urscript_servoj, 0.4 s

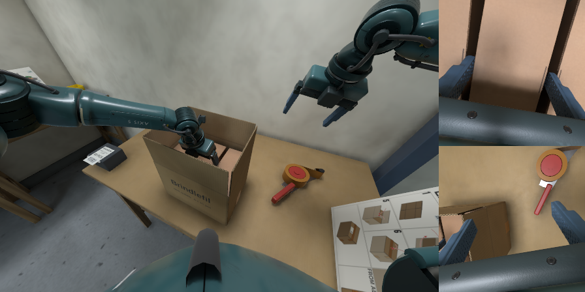R joints 127 62 -105 114 -84 86 77, 457 -273 397, 37 0 -93, -41 -89 -17, 100. L joints 104 20 -117 96 -90 54 45, 504 24 193, 25 -17 -95, -53 -85 1, 94. Torso joints 482. Base. Head -4 41. Camera 113 -6 598, 75 -5 -66, -7 -100 0
servoj([2.2250, 1.0800, -1.8361, 1.9895, -1.4628, 1.4932, 1.3522]) # right
rq_move(22) # right
servoj([1.8216, 0.3411, -2.0359, 1.6709, -1.5793, 0.9415, 0.7841]) # left
rq_move(37) # left
set_torso([0.482])
set_base([0.000, 0.000, 0.0000])
set_head([-0.0704, 0.7167])

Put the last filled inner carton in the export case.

servoj([2.2234, 1.0801, -1.8367, 1.9872, -1.4632, 1.4921, 1.3499]) # right
servoj([1.9194, 0.3880, -1.9682, 1.7197, -1.4882, 1.0419, 0.7514]) # left
rq_move(36) # left
set_base([0.000, 0.000, 0.0001])
